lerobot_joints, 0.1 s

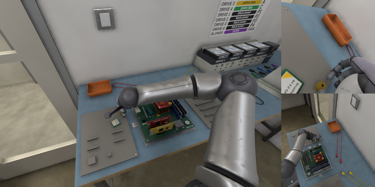R joints 131 55 47 121 68 57 -104, 500 -159 11, 0 0 -100, 100 -8 0, 13, tips 15 21 90, 14 56 91, 6 37 56, -9 35 50. Torso joints 652. Base. Head -30 42. Camera 123 -44 476, 64 -37 -67, -50 -87 0
{"j1.pos": 130.7, "j2.pos": 54.9, "j3.pos": 46.5, "j4.pos": 120.7, "j5.pos": 67.7, "j6.pos": 57.4, "j7.pos": -104.0, "grip.pos": 16, "thumb_x.pos": 14.7, "thumb_y.pos": 20.8, "thumb_z.pos": 90.0, "index_x.pos": 14.4, "index_y.pos": 56.1, "index_z.pos": 91.4, "middle_x.pos": 5.7, "middle_y.pos": 36.9, "middle_z.pos": 56.3, "ring_x.pos": -8.5, "ring_y.pos": 35.0, "ring_z.pos": 49.7, "t1.pos": 652.4, "forward.pos": 0.0, "left.pos": 0.0, "turn_left.pos": 0.0, "pan.pos": -30.1, "tilt.pos": 42.0}

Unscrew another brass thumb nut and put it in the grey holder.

{"j1.pos": 136.5, "j2.pos": 52.5, "j3.pos": 49.1, "j4.pos": 119.1, "j5.pos": 75.3, "j6.pos": 66.2, "j7.pos": -99.6, "grip.pos": 16, "thumb_x.pos": 14.4, "thumb_y.pos": 21.9, "thumb_z.pos": 90.0, "index_x.pos": 14.3, "index_y.pos": 57.1, "index_z.pos": 91.3, "middle_x.pos": 4.7, "middle_y.pos": 36.9, "middle_z.pos": 61.3, "ring_x.pos": -8.5, "ring_y.pos": 34.0, "ring_z.pos": 54.7, "t1.pos": 652.4, "forward.pos": -0.1, "left.pos": -0.1, "turn_left.pos": 0.0, "pan.pos": -30.2, "tilt.pos": 42.0}
